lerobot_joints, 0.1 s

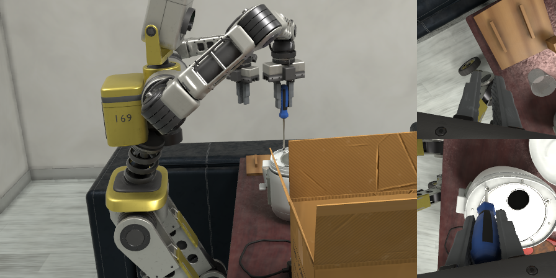R joints 129 3 -112 89 -48 76 146, 378 46 324, -3 0 -100, 96 28 -3, 24. L joints 96 96 -87 127 96 -99 74, 290 390 243, -1 0 -100, 69 -73 0, 15. Torso joints 395. Base. Camera 128 -1618 817, 1 94 -33, 100 -4 -7
{"right_j1.pos": 129.2, "right_j2.pos": 2.9, "right_j3.pos": -111.9, "right_j4.pos": 88.9, "right_j5.pos": -47.5, "right_j6.pos": 76.2, "right_j7.pos": 145.9, "right_grip.pos": 22, "left_j1.pos": 96.4, "left_j2.pos": 96.2, "left_j3.pos": -86.6, "left_j4.pos": 126.8, "left_j5.pos": 95.6, "left_j6.pos": -98.6, "left_j7.pos": 74.5, "left_grip.pos": 13, "t1.pos": 394.7, "forward.pos": 0.0, "left.pos": 0.0, "turn_left.pos": 0.0}

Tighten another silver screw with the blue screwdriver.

{"right_j1.pos": 129.0, "right_j2.pos": 2.6, "right_j3.pos": -112.5, "right_j4.pos": 89.3, "right_j5.pos": -47.9, "right_j6.pos": 75.7, "right_j7.pos": 146.6, "right_grip.pos": 0, "left_j1.pos": 96.4, "left_j2.pos": 96.1, "left_j3.pos": -86.6, "left_j4.pos": 126.7, "left_j5.pos": 95.7, "left_j6.pos": -98.6, "left_j7.pos": 74.5, "left_grip.pos": 13, "t1.pos": 394.3, "forward.pos": 0.0, "left.pos": 0.0, "turn_left.pos": 0.0}
